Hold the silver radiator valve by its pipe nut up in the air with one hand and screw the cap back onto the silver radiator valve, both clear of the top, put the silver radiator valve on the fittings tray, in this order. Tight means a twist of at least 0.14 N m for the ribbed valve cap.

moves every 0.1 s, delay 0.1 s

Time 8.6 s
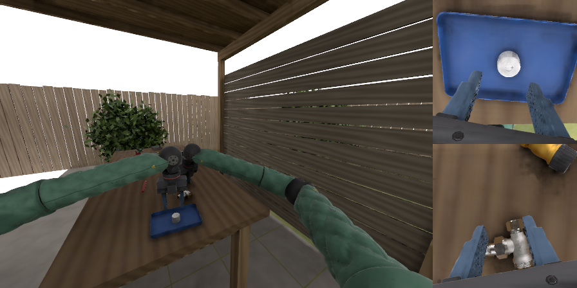C513 R453602435467590529570503571043e588583381 L457602381500600500597500524054e357567309

hold
R499498498 L499497498
R499497497
L499497498
hold
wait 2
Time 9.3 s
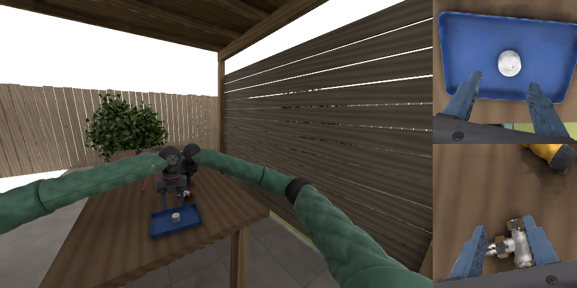C513 R453601435467590529570503571043e588583381 L457601381500600500597500524054e356567308

R501507501 L501507500
R501516503 L502515502
R502522504500499500500 L502521503
R501522504500498500500 L501521503
R501521504 L500520501
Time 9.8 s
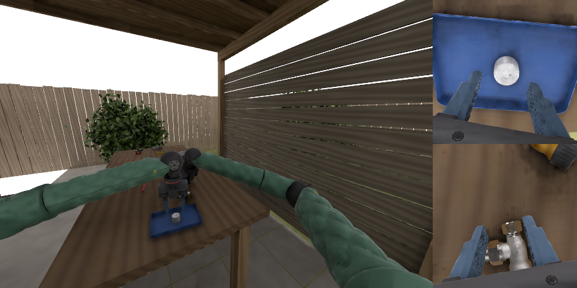C513 R454608436466590528570504572043e588585380 L458608383500600500597500524054e357570309

R500519502 L500517500
R499515501 L500513499
R499509500 L500508499
R499504500
hold
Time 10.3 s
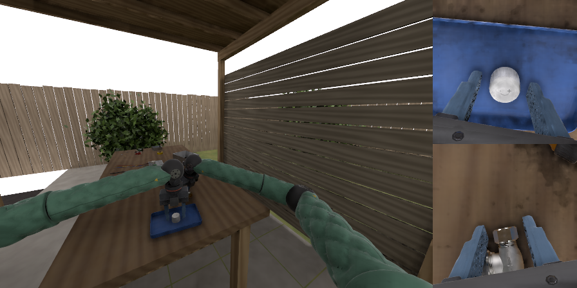C513 R454617438466590528569503572043e589590379 L458616383500600500597500524054e357574309

hold
R499498498500500500460 L500499499500500500460
R499498498500500500460 L500499499500500500460
R500498499500500500460 L500499499500500500460
R500498499501500500473 L499498498500500500460
L499498498500500500467
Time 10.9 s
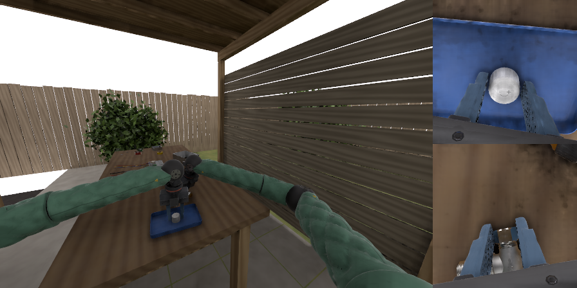C513 R454617438466590528569504572027e589590379 L458616383500600500597500524033e357574309

hold
hold
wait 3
R499490499 L500490499
R499480498499500500500 L500479498501500500500
R499466494497503500500 L499466497503498499500
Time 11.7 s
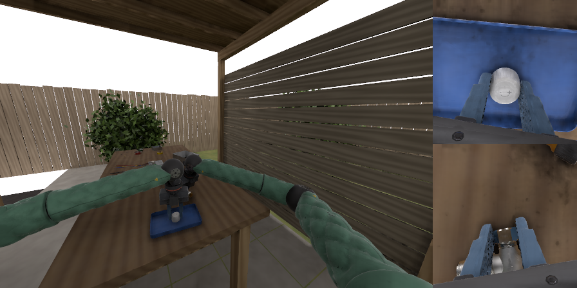C513 R454615438466590528569503572027e589590379 L458614383500600500597500524033e357574309

R499458488495506499500 L498458494505495497500
R497455479492510499500 L496452489508492496500
R495457472490512499500 L494450485510490495500
R494463468489514499500 L493452482511489494500
R494467466488514499500 L492454480512487493500
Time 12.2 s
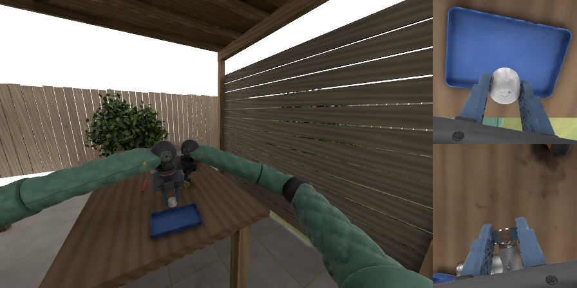C513 R453596429471593522579511560027e585581381 L456592379505599513593491535033e352565305

R494472466487514499500 L492457479512487493500
R494474466488514498500 L492460480512488494500
R495476467488515498500 L492462481512488494500
R494477468488515499500 L491462481512487494500e483489479
R494476468488514499500e483491503 L491462480512487494500
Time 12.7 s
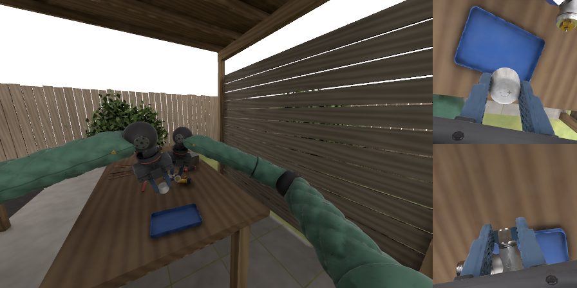C513 R450583413477597509592519535027e578575383 L453571369511593536581471551033e342558294

R494475467488514499500e487488502 L492462480512488494500
R495474467488514499500e491479501 L492461480512488494500e492497488
R494474466488514499500e492476501 L491459480512488494500e488486481
R494475465488514499500e490483501 L490459478512487493500e488486479
R493474464488514499500 L490457477512488494500e489484479
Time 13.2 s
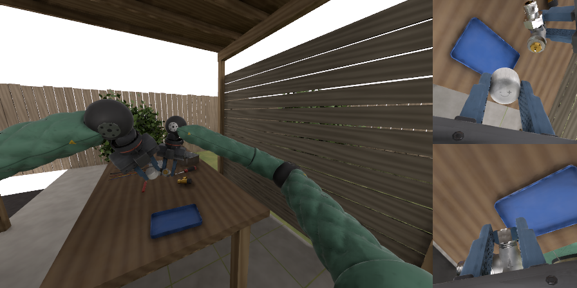C513 R447571396479598494597522506027e575565384 L448552359509581558564451559033e335551284

R494472465489513499500 L491458478510489495500
R494474467490511499500 L492462480509491496500
R495477471492509500500 L493466482507492496500
R496480474493507500500 L494471484505494497500
R497483480495505500500 L496477488504496498500
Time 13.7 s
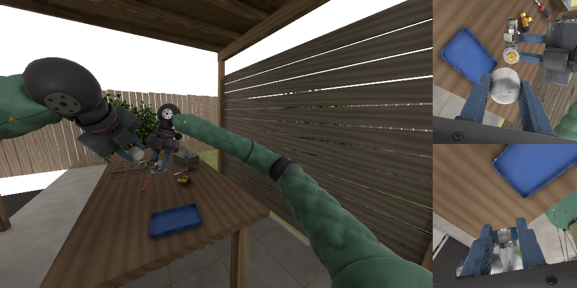C513 R444559380478596483597519483027e570560384 L443532349505570571549436560033e331541275

R498487485497503500500 L497483491
R499492492 L499490494501499500500
hold
hold
hold
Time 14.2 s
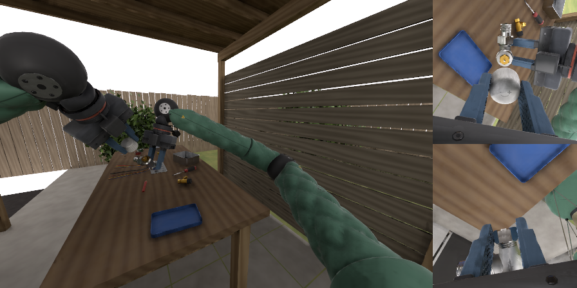C513 R443555375477595480596518479027e568557384 L442527346504568573546434559033e331538272

hold
R502498498
R503498499 L503499499
hold
hold
hold
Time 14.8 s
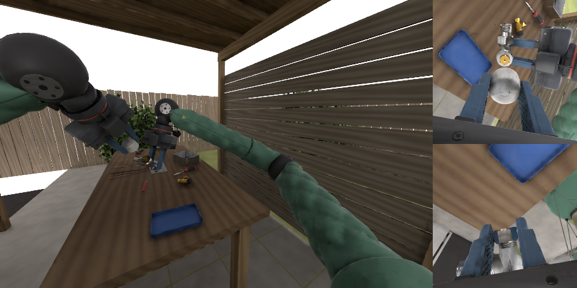C513 R443555375477595480596519479027e569558384 L442527346504568573546434559033e331538272

hold
L502506507
L502514516
L502520522
L502521523
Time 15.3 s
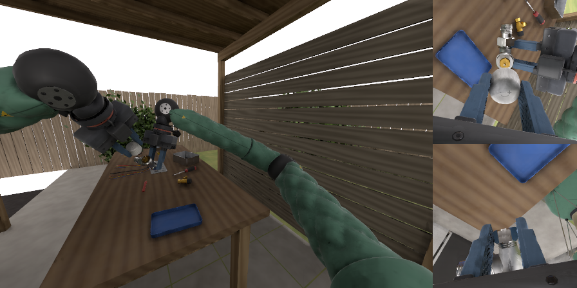C513 R443555375477595480596519479027e569558384 L442531351504568573546434559033e331540274

L503520521e502516509
L502516518500500500500
L502511513
L502508508
L501503504
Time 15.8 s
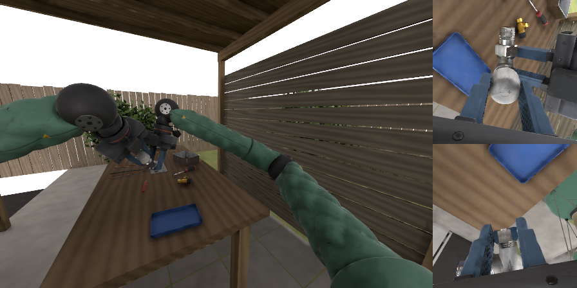C513 R443555375477595480596519479027e569558384 L443540360504569573546434560033e332546278

hold
hold
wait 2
L501499499
L501500500
hold
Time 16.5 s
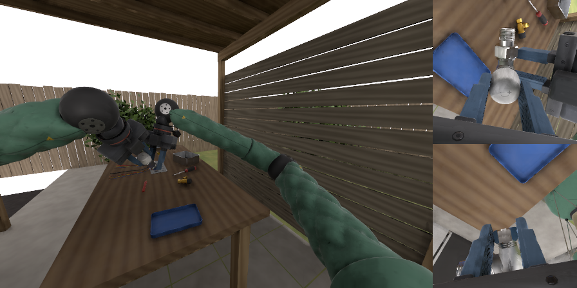C513 R443555375477595480596519479027e569558384 L443541361504568573546434559033e332547278

L501500501
hold
L501500500500505506500
L501500500501516518500
L501500500501524526500
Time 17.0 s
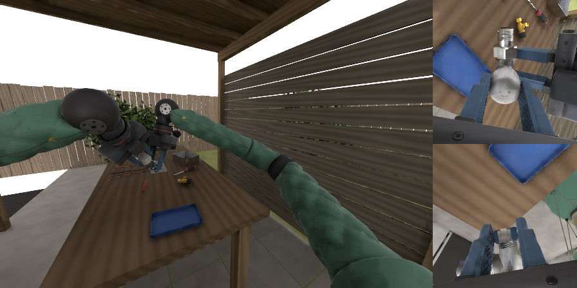C513 R443556375477595480596519479027e569558384 L443542362504568573553437557033e332547278

L501499500501527529500
L501499500501527529500
L501500500501527530500
L501500500501527530500
L501499500501527529500
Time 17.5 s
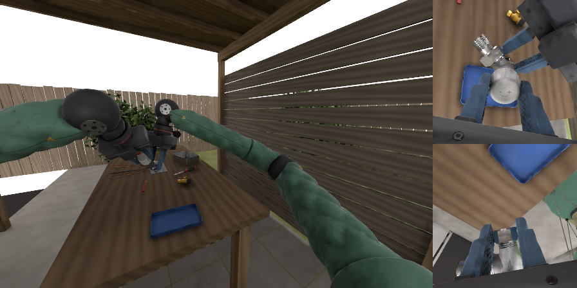C513 R443556375477595480596519479027e569558384 L443542362503568573595476519033e332543276

L501499500501527529500
L501499500501527529500
L501499500501527529500
L501500500501527529500
L501500500501527528500
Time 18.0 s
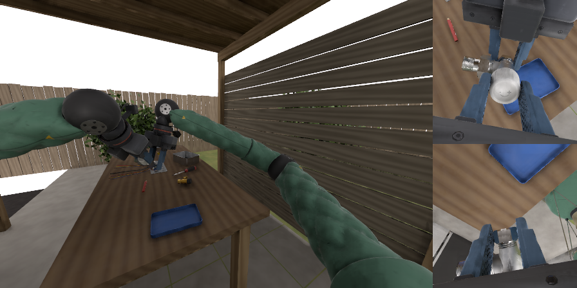C513 R443556375477595480596518479027e569558384 L443542362503568573589531467033e331538273

L501499500501528529500
L501499499501527529500
L502500500501527529500
L502500500501528529500
L501500500500528529500
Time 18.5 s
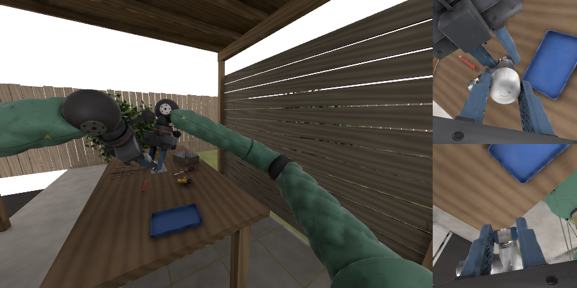C513 R443556375477595480596518479027e569558384 L443542362503568573538567436033e331534271

L501499499500527529500
L501499499501527529500
L502500500501527529500
L501500500500528529500
L501500500500527529500
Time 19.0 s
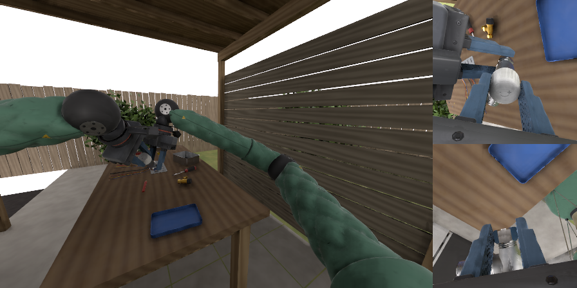C513 R443556375477595480596518479027e569558384 L443542362503568573476572435033e331531269

L501500500501527529500
L501500499501527529500
L501499499501527529500
L501499500501527530500
L502500500501526530500
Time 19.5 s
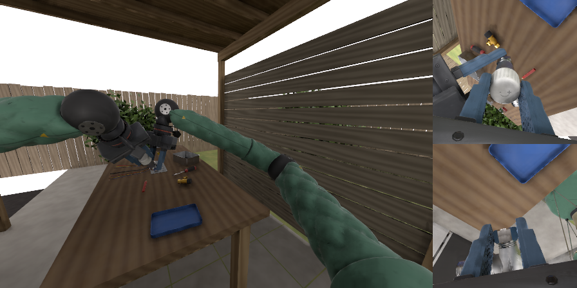C513 R443556375477595480596519479027e569558384 L443542362504568573415541467033e331527266

L501500500501527530500
L501500500500527530500
L501499500500527529500
L501500500501526529500
L501500500502527529500
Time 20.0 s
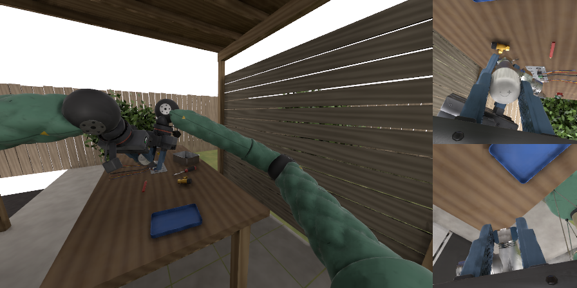C513 R443556375477595480596519479027e569558384 L443542362504569573400496509033e331525265

L501499499501527530500
L501499499501527530500
L501500500501527529500
L501500500501524526500
L501499500501515517500
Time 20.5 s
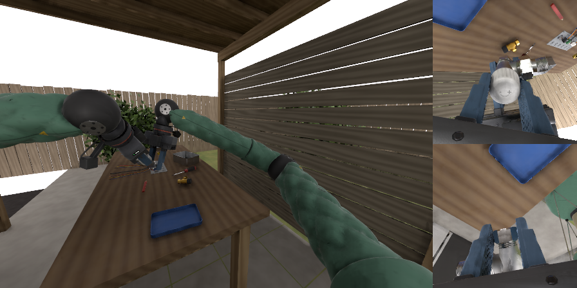C513 R443556375477595480596518479027e569558384 L443542362503568573434447553033e332521263

hold
L501500500500501501500
hold
hold
L501497497
L501495495
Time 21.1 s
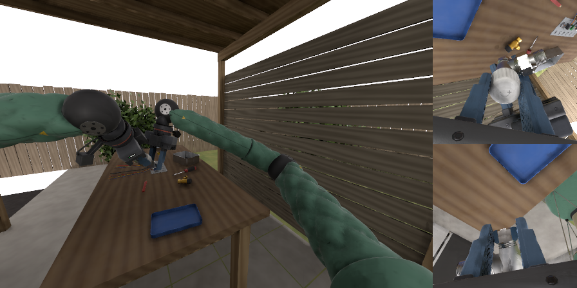C513 R443556375477595481596519479027e569558384 L443542362503568573441443556033e332521263

hold
hold
hold
L501498499
L501499499499500500510
L501499499
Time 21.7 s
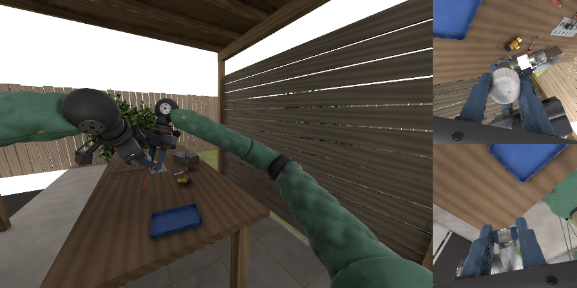C513 R443555375477595480596518479027e569558384 L443542362503568573441443556041e332521263

hold
hold
L502498499500497497500
L502498499500484483500
L501499499499470468500
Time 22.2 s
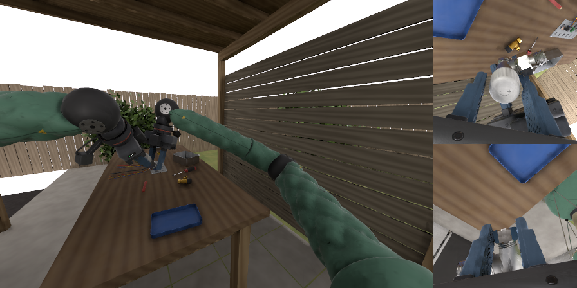C513 R443555375477595480596519479027e569558384 L443542362503569573437445555043e332521263

L501499499498462459500
L501499500498460458500e499513509
L501498500498460458500
L501498499498460458500
L501499499498460457500
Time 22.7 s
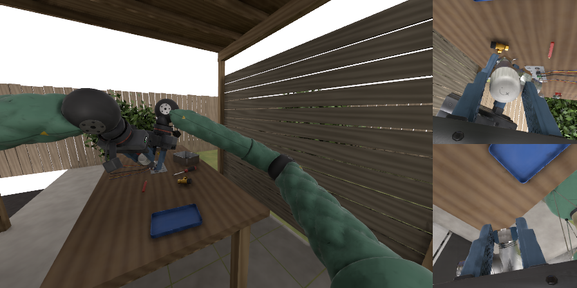C513 R443555375477595480596518479027e569558384 L443542362503569573400509496043e331525266

L501499499498460457500e499515508
R501498499 L502499499498460458500
L502498499498460458500
L502499499498460457500
L501499499499460458500
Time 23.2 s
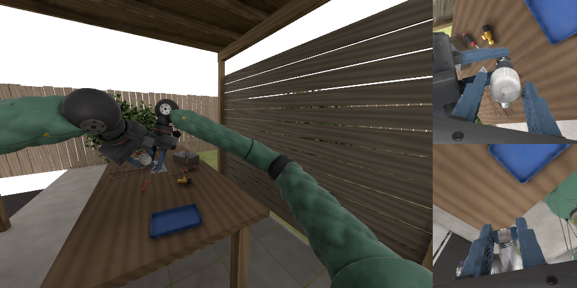C513 R443556375477595480596519479027e569558384 L443542362503569572457566439043e331532270

L501499499498460458500e500516508
L501498499498461458500
L501498499498460458500
L501499499498459458500
L501499499499461459500
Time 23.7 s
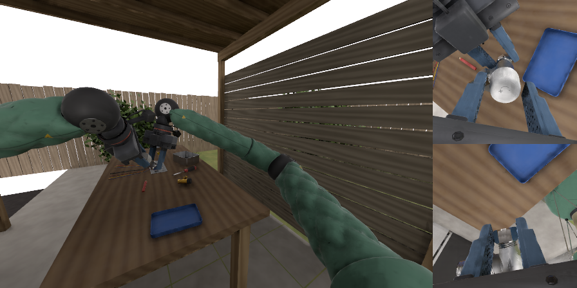C513 R443555375477595480596519479027e569558384 L443542362503569572557558442043e331538273

L501499499499461459500e501518509
L501498499498460458500
L502498499498459457500
L501499499498460457500e503521510
L501499500498461458500
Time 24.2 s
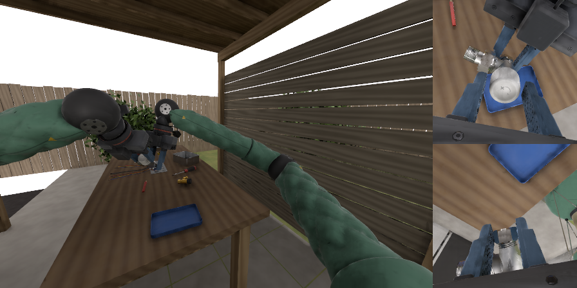C513 R443556375477595480596519479027e569558384 L443542362503569573600494501043e332546278

L501499499498460458500
L501498499498460459500
L501499499498459458500e503521510
L501499499498460457500
L501499499498460457500
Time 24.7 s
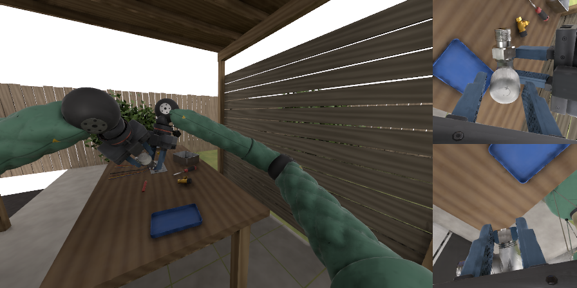C513 R443555375477595480596519479027e569557384 L443542362503569573546435560043e334554283

L501498499498463461460
L501499500499475475460
L501499499500488489460
hold
L502498498500500499490
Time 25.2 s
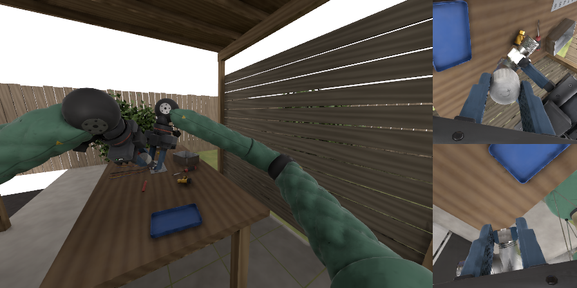C513 R443555375477595480596519479027e569557384 L443542362503569573485428568034e337562287

R501498499499501500500 L501498499500500500490
L501498499500500500490
hold
hold
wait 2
L501498499501516516500
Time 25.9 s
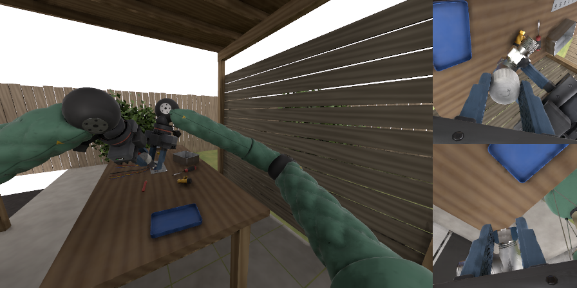C513 R443555375477595480596518479027e569558384 L443542362503569573484429568033e337562287

L501498499502531533500
L501498498502539541500e492483487
L501498498502540542500
L501498498502539542500
L501499498502540542500
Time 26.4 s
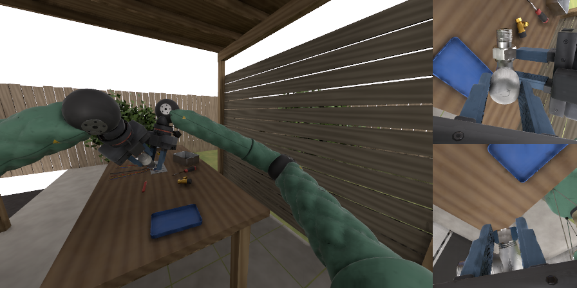C513 R443556375477595479596518478027e569558384 L443542362503568573570446548033e334553282

L501499499502539541500
L501499499502540542500
L501498498502540543500e497485490
L501498498501540542500
L501498498501540542500
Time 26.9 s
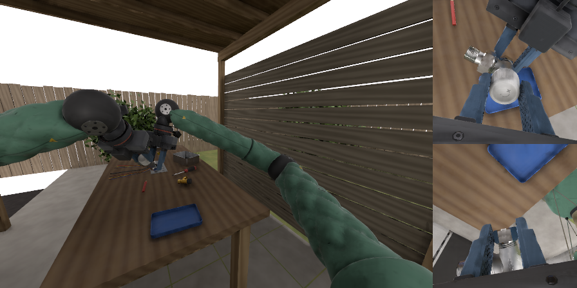C513 R443556375477595480596518478027e569558384 L443542362503568573599507490033e332546278

L501499498502539542500
L501498499502540542500
L501499499501540543500e497489492
L501498499501540542500
L501498498501540542500
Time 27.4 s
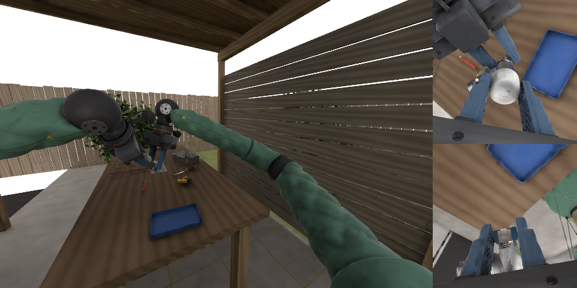C513 R443555375477595479596518478027e569558384 L443542362503568573542566437033e332538274

L501498498501540542500
L501499498501539542500
L500499499501539542500e500490494
L500499499501540543500
L500498499501540543500
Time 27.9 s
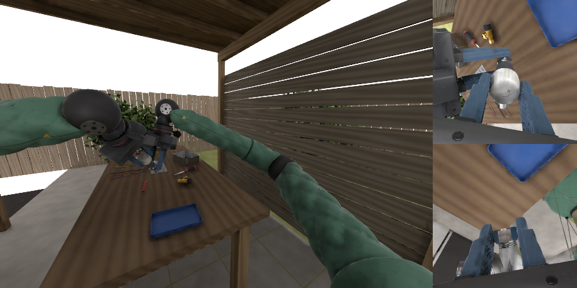C513 R443555375477595479596518478027e569558384 L443542362504568573443562445033e331532270

L501498498502538542500
L501498499502538542500e501490496
L501498499502539543500
L501498499502540543500
L501499499502539542500
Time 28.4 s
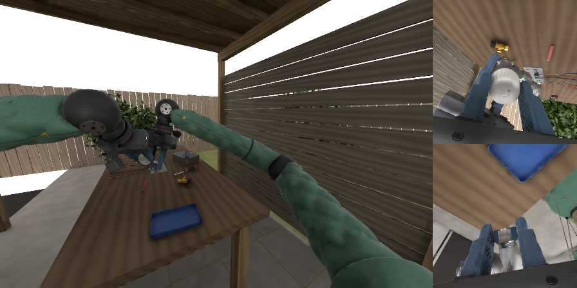C513 R443555375477595479596518478027e569558384 L443542362504568573401491513033e331525265

L501499499502539543500e502490496
L501498499502537541510
L501498498501524526500
L501498498500509510500
hold
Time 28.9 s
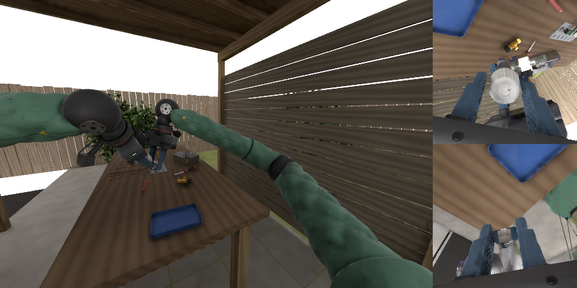C513 R443555375477595480596518478027e569558384 L443542362503568573436445554043e332520263

hold
hold
hold
L501498499499485483500
L501498499499469467500
L501499500498461459500
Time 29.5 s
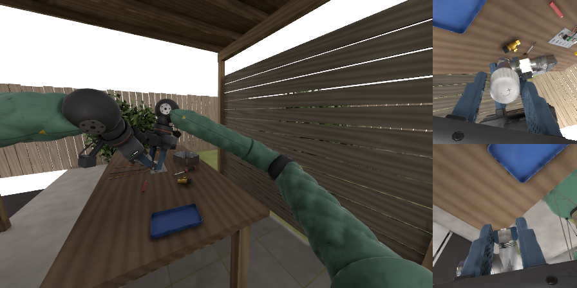C513 R443555375477595480596518478027e569558384 L443542362503569573422456545043e332521263

L502499500498461459500e499513509
L501499499498461458500
L502498498499461458500
L501499499498460458500
L501498499498460458500
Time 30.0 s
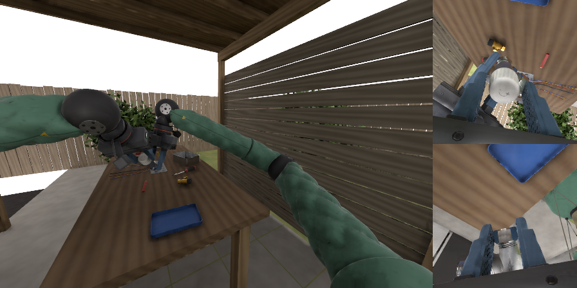C513 R443555375477595480596518478027e569558384 L443542362503568573406527479043e331527266

L501499500498461459500e499514508
L502499499498461459500
L502498499498460458500
L501498499499461459500
L500499499499461459500
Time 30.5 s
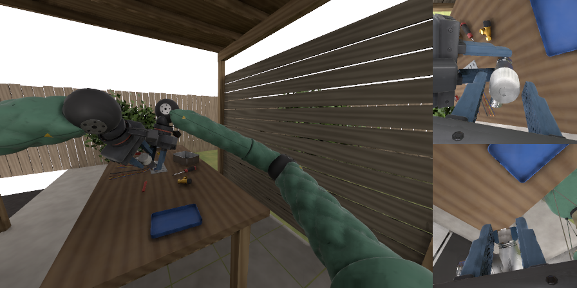C513 R443555375477595480596518478027e569558384 L443542362503569573490572432043e331534271

L501499499499461458500e500517508
L501499499498461458500
L501498499498460458500
L501499499498460458500
L502499499498460458500e502518510
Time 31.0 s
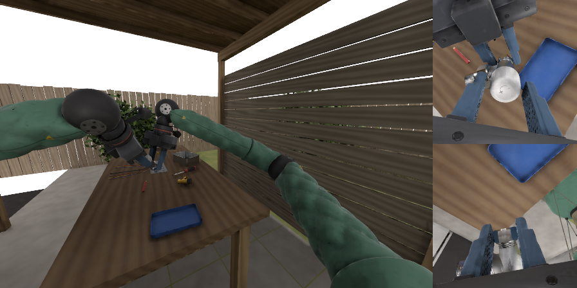C513 R443556375477595480596518478027e569558384 L443542362503569573573548452043e331540274

L502499499498461459500
L501498499498460458500
L501498499499460458500
L501499500499461459500e503520510
L501499499498461459500
